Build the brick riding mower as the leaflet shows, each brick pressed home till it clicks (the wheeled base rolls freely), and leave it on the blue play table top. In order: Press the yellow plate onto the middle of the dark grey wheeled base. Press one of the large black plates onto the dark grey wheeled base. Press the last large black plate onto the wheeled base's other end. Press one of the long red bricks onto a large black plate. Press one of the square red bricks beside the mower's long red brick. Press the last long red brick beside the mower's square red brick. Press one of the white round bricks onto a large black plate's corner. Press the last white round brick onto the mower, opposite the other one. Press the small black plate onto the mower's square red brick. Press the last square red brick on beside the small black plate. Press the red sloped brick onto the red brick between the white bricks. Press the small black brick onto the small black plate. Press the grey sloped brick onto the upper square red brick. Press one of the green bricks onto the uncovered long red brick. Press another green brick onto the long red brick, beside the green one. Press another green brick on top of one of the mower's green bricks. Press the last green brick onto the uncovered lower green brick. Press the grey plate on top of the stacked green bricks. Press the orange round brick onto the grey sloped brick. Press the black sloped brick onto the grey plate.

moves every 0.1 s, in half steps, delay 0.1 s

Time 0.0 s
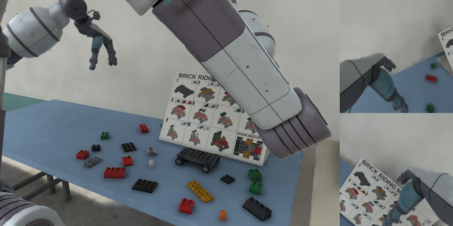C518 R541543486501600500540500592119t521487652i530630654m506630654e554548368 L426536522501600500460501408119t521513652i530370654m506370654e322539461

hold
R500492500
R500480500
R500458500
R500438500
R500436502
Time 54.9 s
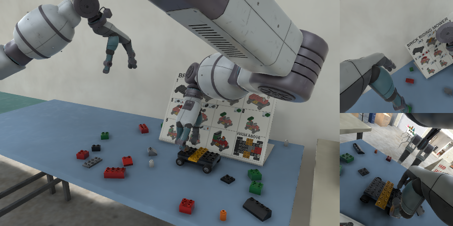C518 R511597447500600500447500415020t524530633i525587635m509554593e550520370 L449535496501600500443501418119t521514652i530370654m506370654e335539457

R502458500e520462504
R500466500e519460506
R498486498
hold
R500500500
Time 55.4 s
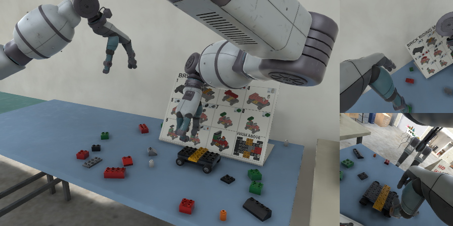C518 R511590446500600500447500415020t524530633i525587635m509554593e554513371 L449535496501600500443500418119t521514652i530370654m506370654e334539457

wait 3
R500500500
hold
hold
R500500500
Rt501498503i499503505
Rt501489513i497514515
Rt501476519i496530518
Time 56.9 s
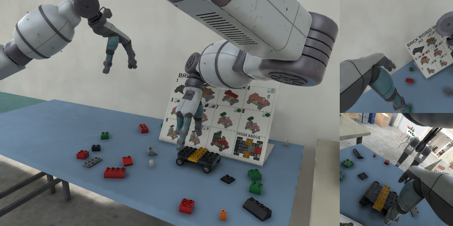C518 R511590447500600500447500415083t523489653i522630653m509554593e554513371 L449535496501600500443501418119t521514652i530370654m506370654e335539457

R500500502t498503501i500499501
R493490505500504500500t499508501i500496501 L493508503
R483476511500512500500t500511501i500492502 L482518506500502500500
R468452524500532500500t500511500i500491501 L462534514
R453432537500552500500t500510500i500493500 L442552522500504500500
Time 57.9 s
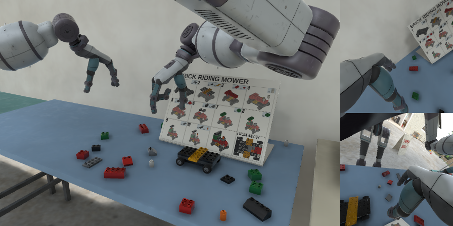C518 R490564465501600499403501477053t521508653i522610655m509554593e554510374 L423560505500600500438500422119t521514652i530370654m506370654e303532441

R433480598503578503500t500504500i500495500m500500499 L428564527502506500500
R438510603503576503500t500501500i500498500m500500499 L446550521
R444532604503576503500t500502500i500498500 L468530513500502500500
R455554603504578501500t500499500m500500501 L485516505
R464566599504578499500m500500501e461528526
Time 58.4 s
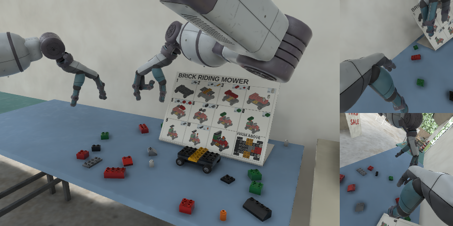C518 R474567492500600498412501547050t522510653i522607655m509554592e544514383 L411571510500600500435500424119t521514652i530370654m506370654e293527434

R467576593506576499500e456532525
R470582590506576499500
R474584582506570499500
R478582573506562499500
R485568550505542497500
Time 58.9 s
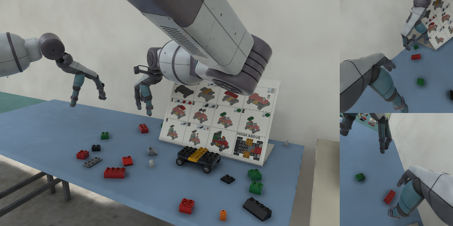C518 R467588516499600498460501592051t522509653i522607655m509554593e528524392 L411571510500600500435500424119t521514652i530370654m506370654e294527434

R492550527505522497500
R500526510
hold
hold
hold
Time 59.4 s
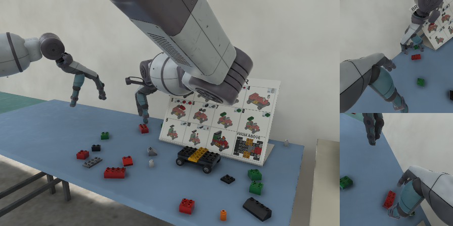C518 R466595519500600500469500595051t522509653i522607655m509554593e523527393 L411571510500600500435500424119t521514652i530370654m506370654e294527434

hold
hold
hold
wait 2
R500512502500502500500
R498524502
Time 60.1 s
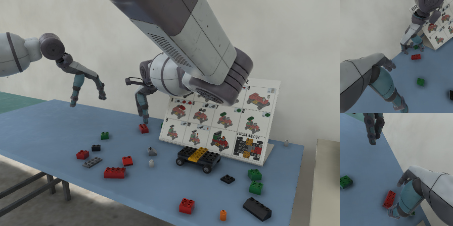C518 R466595519500600500469500595051t522509653i522607655m509554593e523528393 L411571510500600500435500424119t521514652i530370654m506370654e293527434

R498540502
R498550502500502500500e485514503
R498546500
R500530500
R502512502
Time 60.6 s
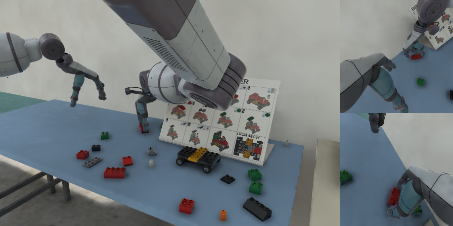C518 R465606520500600500471500596051t522509653i522607655m509554593e519531393 L411571510500600500435500424119t521514652i530370654m506370654e293527434

L500500500
R498500500
Rt500502500i500498500
Rt500505500i500495500
Rt500508500i500492500
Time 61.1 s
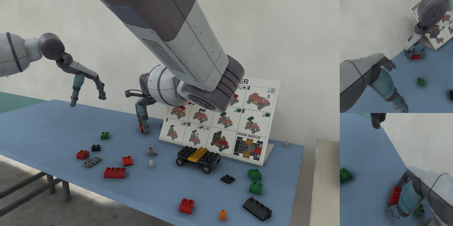C518 R465607520500600500471500596048t522511653i522605655m509554593e519532393 L411571510500600500435500424119t521514652i530370654m506370654e293527434

Rt500510500i500490500
Rt500511500i500490500
Rt500506500i500494500m500500499
Rt501516498i502483498m500500496
Rt502527495i504472495
Rt502529494i504471494m500500496
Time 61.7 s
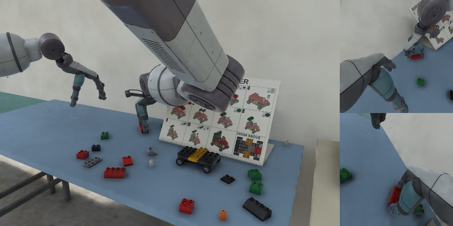C518 R465607520500600500471500596037t522519653i522597655m509554591e519532393 L411571510500600500435500424119t521514652i530370654m506370654e293527434

Rt502531493i504468493m500500496
Rm500500496
Rm500500496
Rm500500496
R500498500
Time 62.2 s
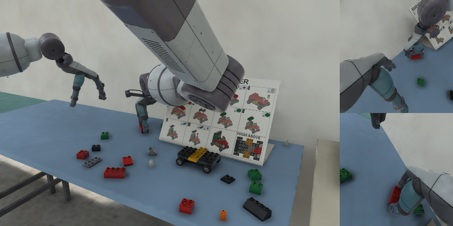C518 R465607520500600500471500596036t521520653i521597655m509554585e519532393 L411571510500600500435500424119t521514652i530370654m506370654e293527434

R500484498m500500496
R503462495500502500500
R510434475500508500500
R519414451500514500500m500501498
R530406429500520500500e571486446
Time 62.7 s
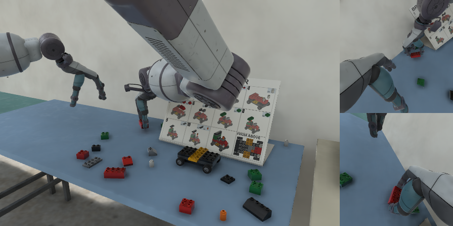C518 R467596516500600500475500597036t521520653i521597655m509555580e527530388 L411571510500600500435500424119t521514652i530370654m506370654e293527434

R537406414498524500500e573486438
R542414405498526502500e570490432
R545422399498526502500e565492428
R552428397498526500500e562490426
R558436396496526499500e558488423
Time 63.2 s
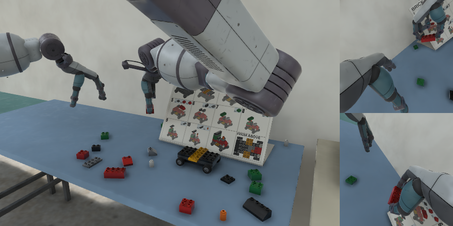C518 R478572492500600502498498600036t521520653i521597655m509556579e546527368 L411571510500600500435500424119t521514652i530370654m506370654e293527434

R567456392496526501500e556488414
R573470391496526501500e554488403
R581492391496528499500e550492396
R588512397496528499500e543494389
R591538403496526499500e534496385
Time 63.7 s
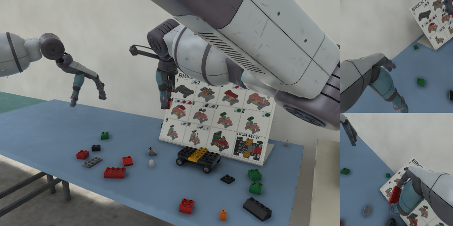C518 R497563463500600501523499597036t521520653i521597655m509556579e559525341 L411571510500600500435500424119t521514652i530370654m506370654e293527434

R591554414498526500500e523496386
R589572421498526500500e513502394
R585582431498526500500e506504407
R578588442498524500500e501504422
R566584453498520500500e495506439
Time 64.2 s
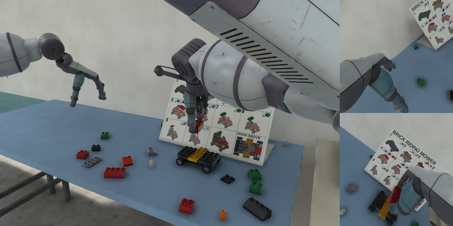C518 R521581441500600500546500589036t521520653i521597655m509556579e563525314 L411571510500600500435500424119t521514652i530370654m506370654e293527434

R541568470500512500500e494508462
R520546486500506498500
R507522495
hold
hold
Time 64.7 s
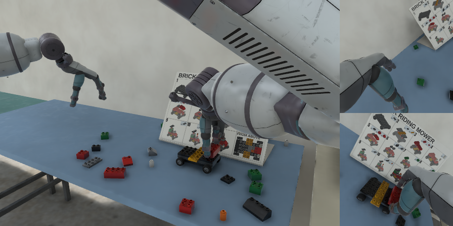C518 R529593436500600500553500585036t521520653i521597655m509556579e562527308 L411571510500600500435500424119t521514652i530370654m506370654e293527434

hold
hold
R500504500
R498506502
R498508502
R500508502
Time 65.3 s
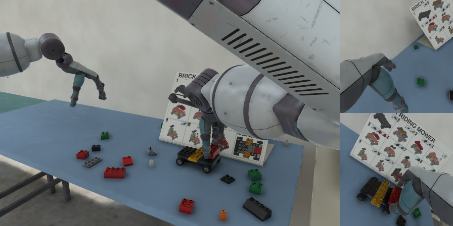C518 R528595436500600500553500585036t521520653i521597655m509556579e561528309 L411571510500600500435500424119t521514652i530370654m506370654e293527434

hold
R500502500
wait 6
R502498500
hold
hold
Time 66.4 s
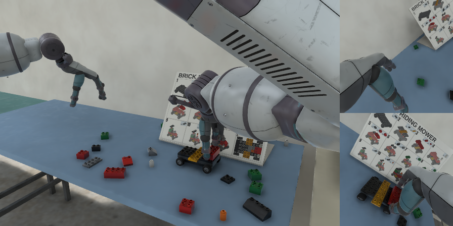C518 R529595436500600500553500585036t521520653i521597655m509556579e561528308 L411571510500600500435500424119t521514652i530370654m506370654e293527434

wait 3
R502502502
R502504502
R500504500
R498506498
R500510498
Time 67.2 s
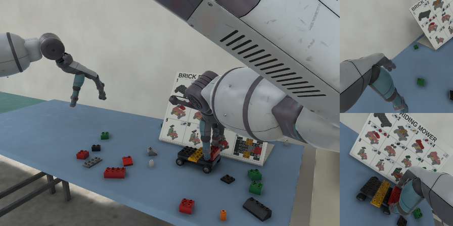C518 R529596437500600500553500585036t521520653i521597655m509556579e561528309 L411571510500600500435500424119t521514652i530370654m506370654e293527434

R500514500
R498518498
R499524496500502500500
R499528496
R499528496
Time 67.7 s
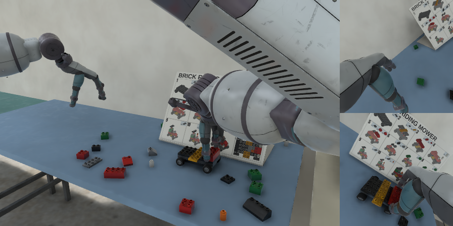C518 R528597437501600501554499584036t521520653i521597655m509556579e560529308 L410571510500600500435500424119t521514652i530370654m506370654e293527434

R499528496
hold
hold
hold
hold
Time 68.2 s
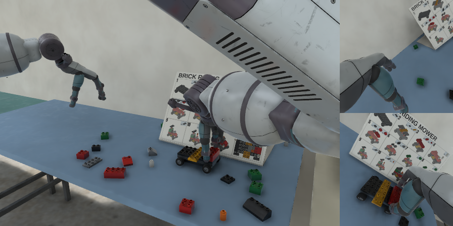C518 R528598437501600502554498584036t521520653i521597655m509556579e560530308 L410571510500600500435500424119t521514652i530370654m506370654e293527434

R501518496
R503510497t502523496i503476496
R502506498t501508499i501491499
R502500500t500499500i500500501
Ri500501500
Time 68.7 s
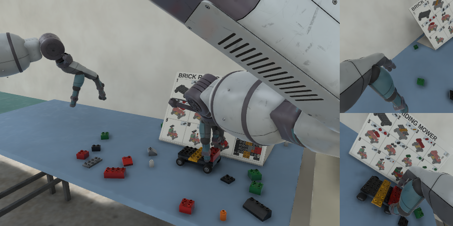C518 R529597437500600501554499584038t521518653i521598655m509556579e560529308 L411571510500600500435500424119t521514652i530370654m506370654e293527434

R500500500
Rt501500500i500501500
Rt500498500i500502500
Rt500496500i500504500
Ri500503500
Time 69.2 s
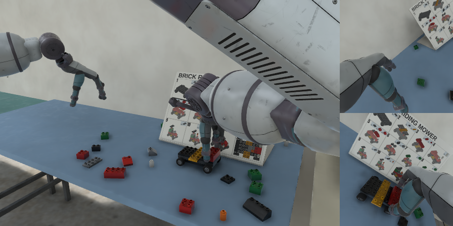C518 R529597437500600501554499584043t521516653i521601655m509556579e560529308 L411571510500600500435500424119t521514652i530370654m506370654e293527434

Ri500501500m500499504
Ri500499500m500500507
R498502500t500501500m500500507
Rm500500508
Rm500500507
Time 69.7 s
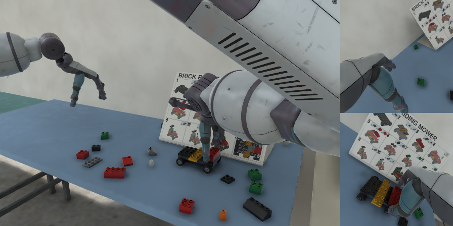C518 R529597437500600501554499584044t521514653i521602655m509555587e560529308 L411571510500600500435500424119t521514652i530370654m506370654e293527434

Rm500499506
hold
Rm500500501
R498494500500498500500
R498478500e508486502
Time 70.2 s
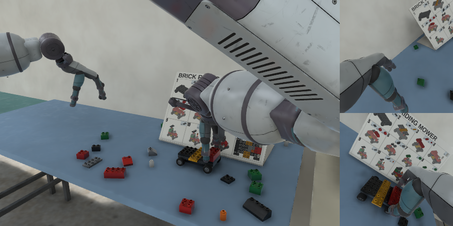C518 R528597437500600501553499585044t521514653i521602655m509554593e560529308 L411571510500600500435500424119t521514652i530370654m506370654e293527434

R476466505500488500500t500504501i500497500e510484508
R435460514500472500500t500507501i500494500e507490522
R400472519500456500500t501510500i501491500e502498535
R382482525500444500500t500504500i500495500e500502547
R371498527500436502500t500503500i500495500e496504556
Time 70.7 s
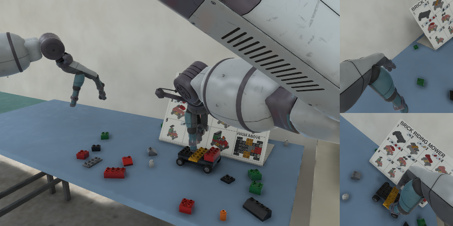C518 R509589440501600501525499597031t521523653i522594655m509554592e562527315 L411571510500600500435500424119t521514652i530370654m506370654e294527434

R369502528500434502500t500501500e494504566
R369500528500434502500t501511498i502488498m500500498e491500578
R367502526500434502500t500502500i500498500m500500501e489498588
R369502528500434502500t501505499i501495499m500499500e485494597
R369502528500434502500t499496501i499504501m500500501e481490606
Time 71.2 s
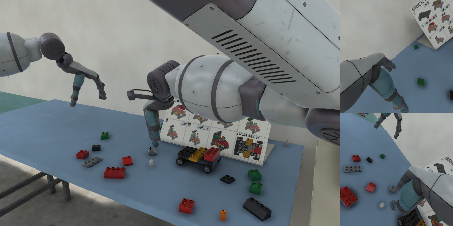C518 R474590447501600500464500593023t522528653i522588654m509554592e559528337 L411571510500600500435500424119t521514652i530370654m506370654e294527434

R369502528500434502500t500497500
R369502528500434502500
R369502528500434502500t500499500
R369502528500434502500i500501500
R371504527498438502500
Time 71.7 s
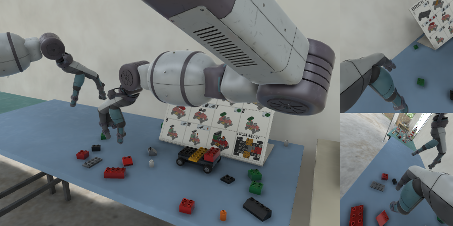C518 R439590455501600501417500555027t521525653i522590655m509554593e547523370 L411571510500600500435500424119t521514652i530370654m506370654e294527434

R379508527498446502500
R405514520500460502500e430496583
R444518512500478502500
R476516505500490502500
hold
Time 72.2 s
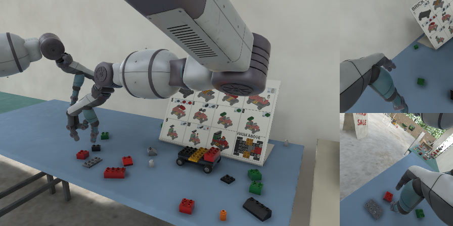C518 R418594459500600500404500526027t521525653i522591655m509554593e532523389 L411571510500600500435500424119t521514652i530370654m506370654e294527434

hold
hold
hold
hold
hold
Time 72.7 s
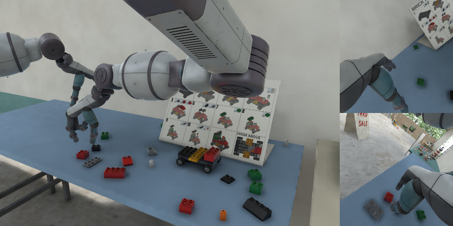C518 R418594459500600500403500526027t521525653i522591655m509554593e532523389 L411571510500600500435500424119t521514652i530370654m506370654e293527434

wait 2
R497510497
R491524496500502500500
R489540495
R489550495502502498500
R493546494
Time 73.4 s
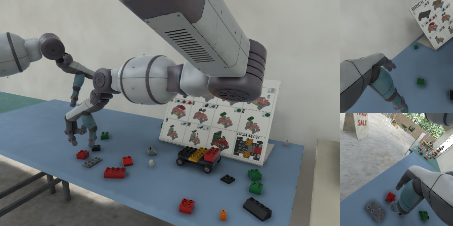C518 R416600458500600500404500527027t521525653i522591655m509554593e530527388 L411571510500600500435500424119t521514652i530370654m506370654e293527434

R497530497500502500500
R500512500
hold
hold
Rt500502500i500497500
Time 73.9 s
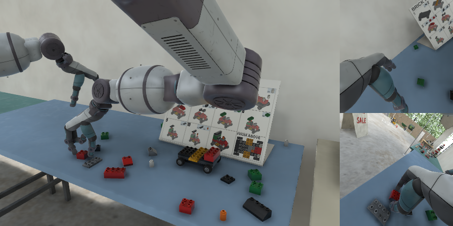C518 R416606458500600500404500528027t521525653i522591655m509554593e529529387 L411571510500600500435500424119t521514652i530370654m506370654e293527434

Rt500505500i501494500
Rt500509500i501491500
Rt500510500i501490500
Rt500510500i500494500
Rt500499500i500498500
Rt500506498i501491497m500500498
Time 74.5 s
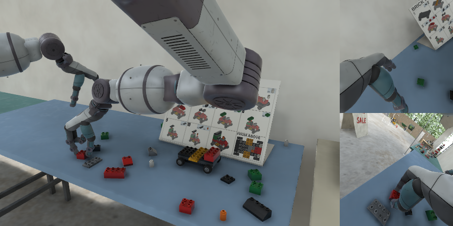C518 R415606458500600500404500528014t521534654i523582656m509554593e529529387 L411571510500600500435500424119t521514652i530370654m506370654e293527434

Rt501513496i502484495m500499496
Rt502520494i503480494
Ri503482495m500500496
Rt502520494i503481494m500500496
Rt502519495m500500496
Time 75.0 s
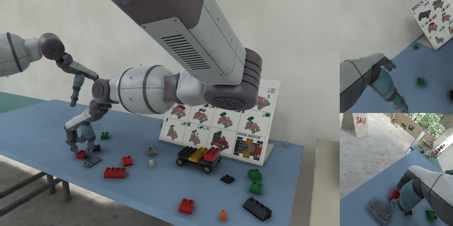C518 R415606458500600500404500528013t521534653i523580655m509554588e529529387 L411571510500600500435500424119t521514652i530370654m506370654e293527434

Rm500500496
hold
Rm500500496
hold
R500500502
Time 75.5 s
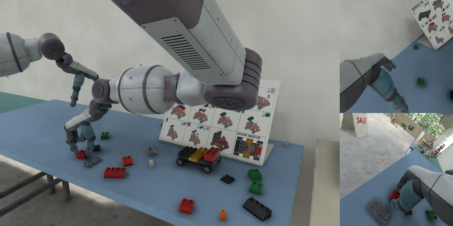C518 R415606458500600500404500528013t521534653i523580655m509554582e529529387 L411571510500600500435500424119t521514652i530370654m506370654e293527434

Rm500501498
hold
hold
R500484498
R509466498500504500500
R538452496500518500500e542478478
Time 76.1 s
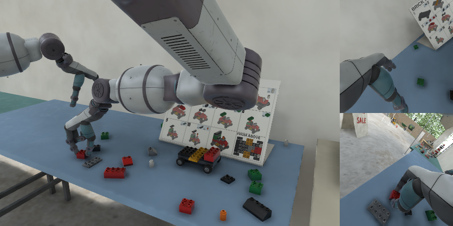C518 R416604458500600500404500529013t521534653i523580655m509555579e530528387 L411571510500600500435500424119t521514652i530370654m506370654e293527434

R572450489500534500500e567478449
R602458484500548500500
R619472479500560502500
R628482477500566502500
R628486477500568500500
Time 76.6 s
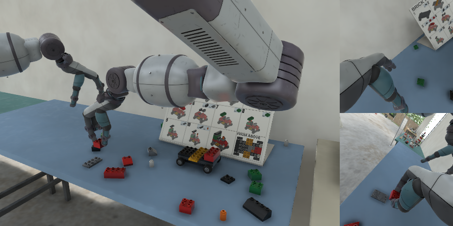C518 R440593454499600500424500565013t521534653i523580655m509555579e549527363 L411571510500600500435500424119t521514652i530370654m506370654e293527434

R628488479500568498500
R627488481500566498500e532512394
R629488479500566498500e527506404
R629488479498568498500e520506410
R629490479498568498500e514506419
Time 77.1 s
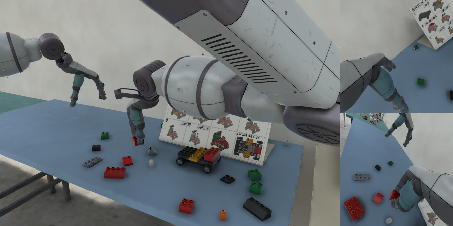C518 R474589449499600500477500597013t521534653i523580655m509555579e557530335 L411571510500600500435500424119t521514652i530370654m506370654e293527434

R629486481500568498500e511500431
R629490479500568498500e509500441
R628490479498566498500e506498452
R619496481498558498500e504496462
R606500484498548498500e505494470
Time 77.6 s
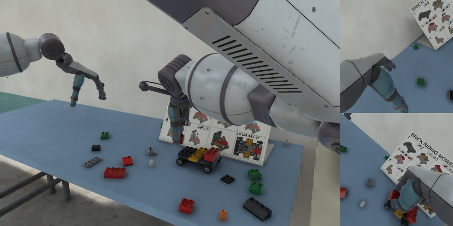C518 R509585443498600500538500592013t521534653i523580655m509555579e560529319 L411571510500600500435500424119t521514652i530370654m506370654e293527434

R570514487498530498500t503519495m500501499e500500480
R536522494498514498500e498504491
R513518499
hold
R500502500
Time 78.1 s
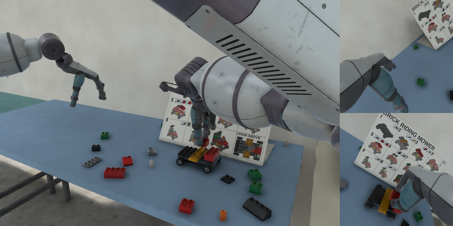C518 R522588441499600500555500583014t521534653i523580655m509556578e560529316 L411571510500600500435500424119t521514652i530370654m506370654e293527434

R500502498500500498500
hold
R500500500
hold
hold
R500506500
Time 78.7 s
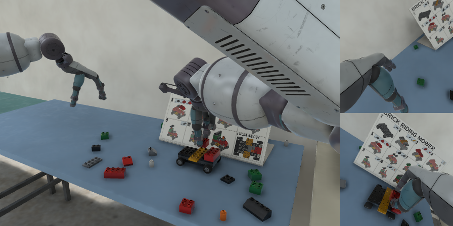C518 R522588441500600500555500584014t521534653i523580655m509556578e560529316 L411571510500600500435500424119t521514652i530370654m506370654e293527434

R500512500498498500500
R500522498
R500528500
R498526500
R500516500
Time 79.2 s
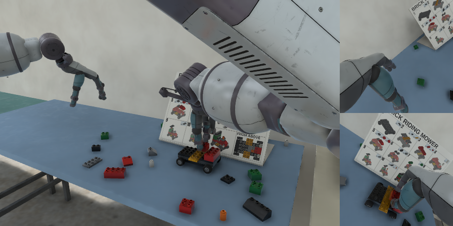C518 R522593441500600499554501584014t521534653i523580655m509556578e559531316 L411571510500600500435500424119t521514652i530370654m506370654e293527434

hold
R500502500
hold
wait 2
R502500500500498500500
R504500499
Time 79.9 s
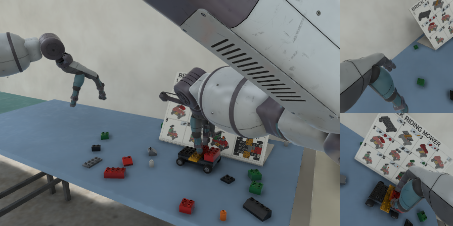C518 R522595441500600499554500584014t522534653i523580655m509556578e559532315 L411571510500600500435500424119t521514652i530370654m506370654e293527434

R502502498500498500500
R500504498
R500506500
R500506500t503520494
R500510500
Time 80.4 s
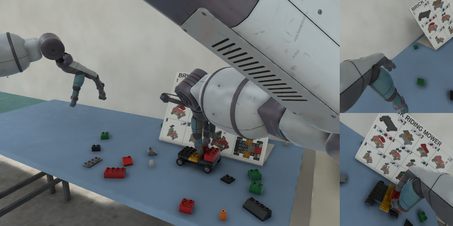C518 R522595441500600499553500585013t521534653i523580655m509556578e559532315 L411571510500600500435500424119t521514652i530370654m506370654e293527434

R500514498
R498516498
R499520496
R498518498
hold
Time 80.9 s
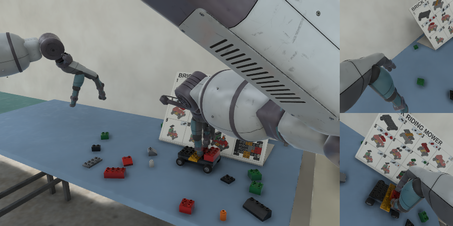C518 R522597441501600500553500585013t522535653i523580654m509556578e558532314 L411571510500600500435500424119t521514652i530370654m506370654e294527434

Rt501519495i503480494
hold
hold
R500512498
R500506498t501515497i502485496
R500502500t501505499i501495499
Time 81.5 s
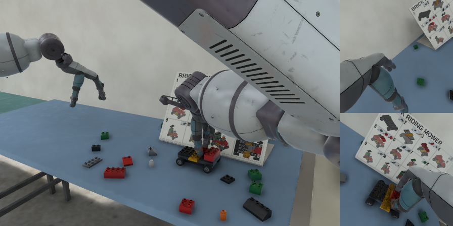C518 R522597441501600500553500585013t522535653i523580654m509556578e558532314 L411571510500600500435500424119t521514652i530370654m506370654e293527434

R502500500t500499500i500500499e505492503
R500500500i500501500
R500500500
Rt500500499i500501500
Rt500499500i500501500
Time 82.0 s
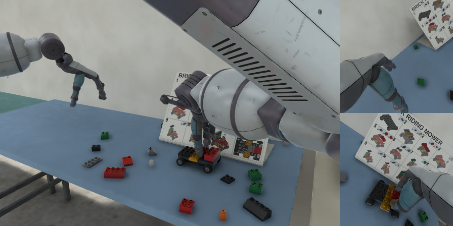C518 R522596441500600499553500585017t521532653i523583655m509556578e559531315 L411571510500600500435500424119t521514652i530370654m506370654e293527434

Rt500499500
hold
R500498500
R500486500
R494472499500498500500t500498500i499502500m500499502
R469458493500494500500t500495500i499506500m500499506
R438452486500488500500i499506500m500500507
